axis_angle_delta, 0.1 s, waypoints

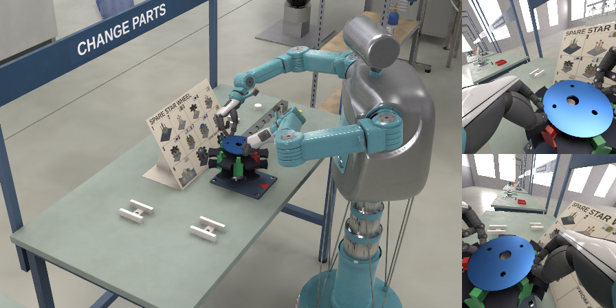R 534 -153 161, -17 48 -86, 91 41 5, 0, tips 14 40 122, 17 55 123, 7 44 71. L 464 -27 159, 31 -36 -88, -82 -57 -5, 1, tips 12 -36 123, 16 -59 124, 7 -44 69. Base. Camera 541 1841 1348, -1 -84 -54, -100 0 1

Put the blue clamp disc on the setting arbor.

right position: -0.5 0.8 -0.1; rotation: 0.21 0.40 0.89 0.6; gripper: 0.1; thumb: 0.2 -0.4 0.1; index: 0.0 0.3 0.1; middle: 0.0 0.0 -0.4
left position: 0.0 0.0 0.2; rotation: -0.87 -0.46 -0.20 0.7; gripper: 0.1; thumb: 0.3 0.0 0.0; index: 0.0 0.2 0.0; middle: 0.0 0.0 -0.2
base: 0.0 0.0 0.0
